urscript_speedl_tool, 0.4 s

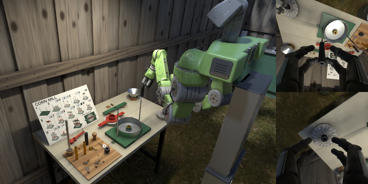R 315 803 1368, -5 99 13, -95 0 -33, 52, tips 19 -34 147, 18 34 147, -18 34 147, -18 -34 147. L 96 588 1225, -27 95 13, -43 0 -90, 40, tips 19 28 146, 18 -28 146, -18 -16 144, -18 16 144. Base. Camera 932, 3 46 89, 100 -7 0

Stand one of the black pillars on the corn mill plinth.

speedl(in_tool([0.000, 0.000, 0.000, 0.00, 0.00, 0.00]), a=5) # right
rq_move(149) # right
set_thumb([0.000, 0.000, 0.000]) # right
set_index([0.000, 0.000, 0.000]) # right
set_middle([0.000, 0.000, 0.000]) # right
set_ring([0.000, 0.000, 0.000]) # right
speedl(in_tool([0.002, 0.002, 0.037, 0.00, 0.00, 0.00]), a=5) # left
rq_move(175) # left
set_thumb([0.000, 0.000, 0.000]) # left
set_index([0.000, 0.000, 0.000]) # left
set_middle([0.000, 0.000, 0.000]) # left
set_ring([0.000, 0.000, 0.000]) # left
set_base([0.000, 0.000, 0.000])
